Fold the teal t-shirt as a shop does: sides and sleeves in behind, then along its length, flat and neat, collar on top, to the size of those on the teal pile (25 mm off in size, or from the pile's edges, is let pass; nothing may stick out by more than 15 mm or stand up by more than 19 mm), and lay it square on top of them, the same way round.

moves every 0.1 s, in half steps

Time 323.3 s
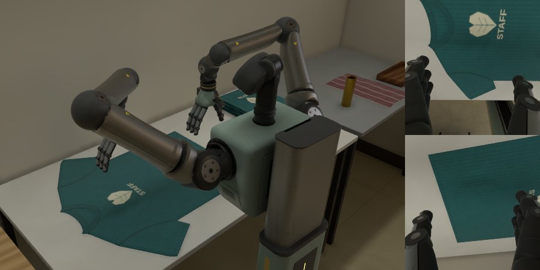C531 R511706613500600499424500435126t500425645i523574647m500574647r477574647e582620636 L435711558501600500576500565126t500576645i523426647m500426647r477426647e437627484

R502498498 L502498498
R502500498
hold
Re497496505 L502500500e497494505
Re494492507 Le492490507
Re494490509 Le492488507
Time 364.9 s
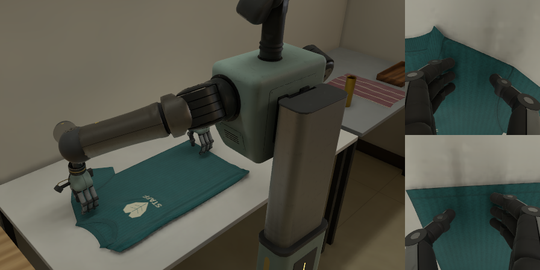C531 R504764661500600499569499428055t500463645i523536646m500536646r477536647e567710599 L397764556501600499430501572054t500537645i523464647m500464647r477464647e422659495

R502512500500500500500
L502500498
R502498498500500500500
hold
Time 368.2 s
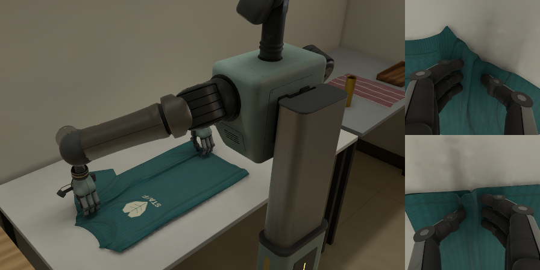C531 R507766658501600499569498428023t500480643i523520646m500521645r477520646e569711597 L400767553502600498431502572027t500523644i523477646m500478646r477477646e422661494

R505500495t500498502i500500501r500501501 Lt500494499i500502500m500502500r500502500
R505500497t500501500 L507500497t500488497i500505499m500505499r500505499
R507500497t500507498i500497500m500497500r500497500 L507500497t500484494i500508498m500508497r500508497
Rt500514495i500494498m500493498r500493498 L505498497t500486495i500508498m500508498r500508498
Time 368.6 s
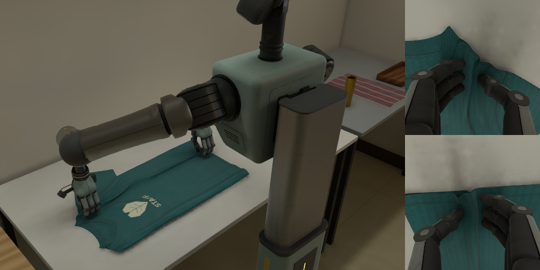C531 R507766657501600499569498428024t500479644i523520646m500521646r477520646e569711596 L401767553502600498431502572015t500515642i523481645m500482645r477482645e422660493

R505502497t500516494i500492498m500492498r500492498 L505498497t500489496i500507498m500507498r500507498
R505500495t500514495i500492498m500493498r500493498 L505498497i500505499r500505499
Ri500494499m500494499r500494499 L505498497t500495499i500504500m500504500r500504500
R505498497t500506498i500495499m500495499r500495499 L505496495i500504500m500504500r500504500
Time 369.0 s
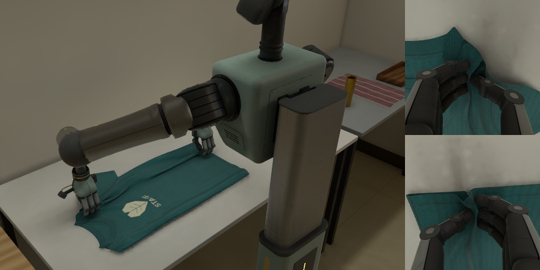C531 R508767656501600499569498428004t500493640i523513644m500514644r477513644e570712595 L401767552502600498431502572001t500506639i523488644m500486644r477488644e422660493

R507500497t500505499i500496499m500495499 L505496495t500496499m500505499
R507500497i500496500r500496500 L505498497t500495499i500504500m500506499r500504500
R505498497t500505499i500497500m500495500 L505498497r500504499
Rt500505498i500497500m500494499r500497500 Lt500494498m500506498
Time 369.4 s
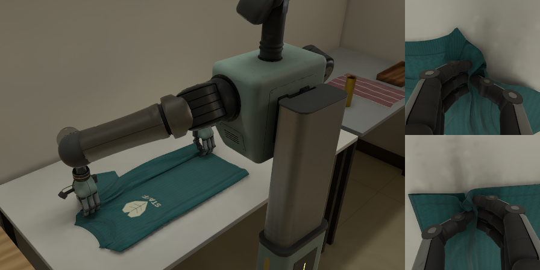C531 R509767656501600499569498428001t500495640i523509644m500513645r477509644e570712594 L402767551502600498431502572000t500505640i523490644m500487645r477490645e422660492

Rt500506498i500497499m500493499r500497499 L504498499t500495498i500503499m500507498
Ri500497499r500497499 Lt500494498i500503499r500503499
Rt500507497i500497499m500493498r500497499 Lt500493497i500504499m500508498r500504499
R504500499t500508497m500492498
Ri500497499r500497499 Lt500492497i500504499m500509497r500504499
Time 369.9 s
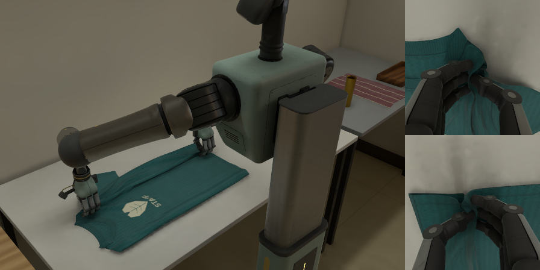C531 R509766655501600499569498428001t500495641i523506644m500513646r477507644e570712594 L402767551502600498431502572000t500505641i523492645m500487646r477492644e423660491

hold
Rt500508496m500491497r500496499 Lr500504499
Rt500509496i500498500 Lt500491496i500504499
Ri500498500 Lm500510497r500504499
hold
Ri500498499m500490497 Li500504498r500504498
Rr500496499 Lr500505498
R504498499502500500500i500498499 L504498499t500490495i500504498
R505492497505500505500 L505490497
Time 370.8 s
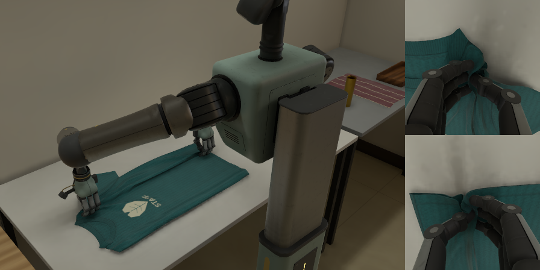C531 R509766655501600499569499428001t500495642i523504644m500513647r477506644e571712594 L402767551502600498431502572000t500505642i523493645m500487647r477493644e422660491

R507486495510500510500i500498500 L505482495502500502500
R508480493512500511500t500510495m500489496 L505478495m500511496
R509478494512500511500 L508478491502500502500i500504499e496484489
R510478492513500515500i500498499 L508476491
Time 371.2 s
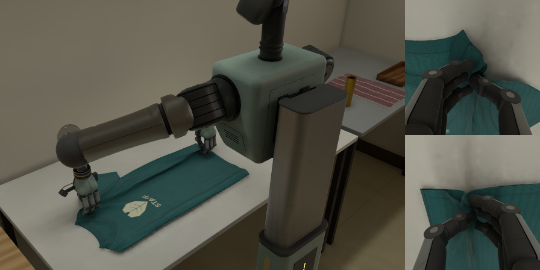C531 R510762655494600508569510428000t500495642i523503644m500513647r477505644e576715589 L403763550500600499431501572000t500504642i523494644m500487647r477496644e422658488

R513478488515500517500 L508474491
R515476489517500516500 L510474490
R515476489517500516500i500499500 L512474490
R515476489517500518500 L510474490
